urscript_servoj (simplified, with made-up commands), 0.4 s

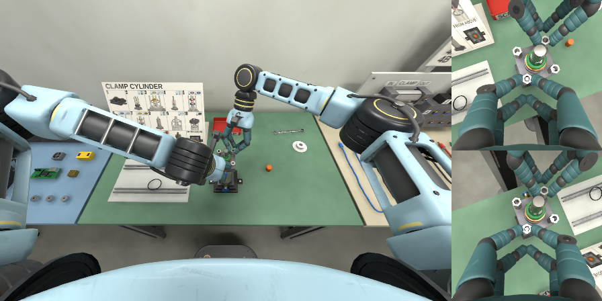R joints 86 18 -90 72 113 -95 -15, 448 -31 192, -43 16 -89, 35 94 0, 7, tips 19 -11 130, 19 12 131, -19 6 128, -19 -5 128. L joints 104 31 -108 137 -117 73 1, 365 31 191, 42 -16 -89, -35 -94 0, 7, tips 19 12 130, 19 -11 130, -19 -6 128, -19 5 129. Torso joints 782. Base. Head 0 54. Camera 127 0 622, 58 0 -81, 0 -100 0
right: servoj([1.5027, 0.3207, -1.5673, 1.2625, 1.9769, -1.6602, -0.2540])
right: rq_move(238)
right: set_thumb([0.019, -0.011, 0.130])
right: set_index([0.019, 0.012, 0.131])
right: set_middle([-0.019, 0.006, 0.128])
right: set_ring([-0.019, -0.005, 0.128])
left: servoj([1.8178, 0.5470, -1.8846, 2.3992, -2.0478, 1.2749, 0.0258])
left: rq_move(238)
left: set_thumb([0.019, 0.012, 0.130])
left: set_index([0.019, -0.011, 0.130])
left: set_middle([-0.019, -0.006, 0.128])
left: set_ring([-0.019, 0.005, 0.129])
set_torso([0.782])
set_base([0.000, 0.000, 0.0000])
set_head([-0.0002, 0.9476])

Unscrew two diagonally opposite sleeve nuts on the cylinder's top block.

right: servoj([1.5138, 0.2647, -1.5751, 1.2109, 1.9589, -1.7101, -0.3701])
right: rq_move(208)
right: set_thumb([0.019, -0.019, 0.130])
right: set_index([0.019, 0.019, 0.131])
right: set_middle([-0.019, 0.015, 0.129])
right: set_ring([-0.019, -0.015, 0.129])
left: servoj([1.8061, 0.4816, -1.8635, 2.3819, -2.0434, 1.3583, 0.1863])
left: rq_move(210)
left: set_thumb([0.019, 0.019, 0.130])
left: set_index([0.019, -0.019, 0.131])
left: set_middle([-0.019, -0.015, 0.130])
left: set_ring([-0.019, 0.015, 0.130])
set_base([0.000, 0.000, 0.0002])
